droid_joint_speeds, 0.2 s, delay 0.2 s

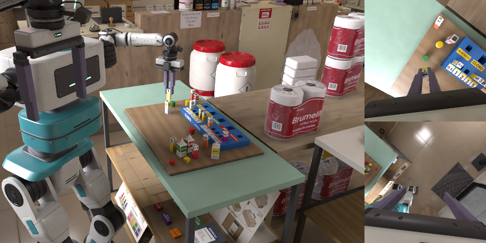R joints -19 142 43 74 -44 110 -158, 410 -332 458, 0 0 -100, 0 -100 0, 128. L joints 97 131 -92 114 -93 95 79, 142 595 105, -1 0 -100, 99 11 -1, 17. Torso joints 339. Base. Camera 986 -835 788, -42 79 -45, 87 49 3

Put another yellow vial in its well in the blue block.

[0.01, -0.01, 0.00, 0.02, 0.00, -0.01, 0.01, 0.00, 0.00, -0.35, 0.08, -0.14, 0.07, 0.04, -1.62, 0.92, 0.004, 0.000, 0.000, 0.00]
